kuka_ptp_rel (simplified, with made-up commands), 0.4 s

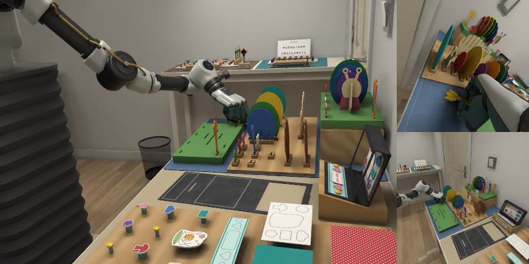R joints 24 28 48 -21 -78 97, 399 -622 0, -5 -15 -99, -25 -96 15, 0, tips 18 35 106, 19 55 108, 7 44 68, -10 42 60, -21 40 55. Torso joints 456. Base. Camera -705 -1066 383, 83 45 -31, 45 -89 -9

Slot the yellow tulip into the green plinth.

PTP_REL {A1 -1.24, A2 0.68, A3 4.18, A4 1.08, A5 -2.91, A6 -1.05}
GRIP(0.2)
